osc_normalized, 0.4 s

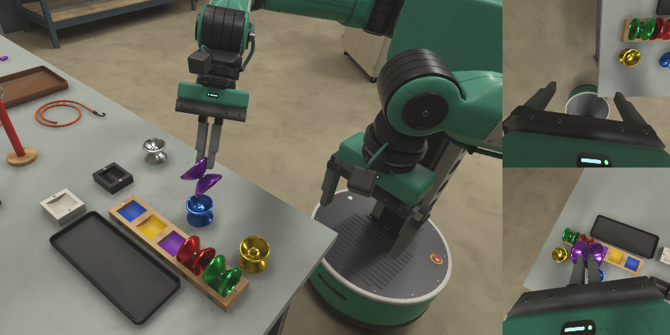R 788 -101 199, 43 35 -83, 69 -72 5, 7. L 689 141 199, 0 0 -100, 0 -100 0, 110. Camera 1040 260 569, -54 -54 -65, -75 66 7

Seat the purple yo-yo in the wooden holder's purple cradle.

[0.292, -0.116, -0.317, 0.391, 0.145, -0.083, 1.00, 0.000, 0.000, 0.000, 0.000, 0.000, 0.000, -1.00]
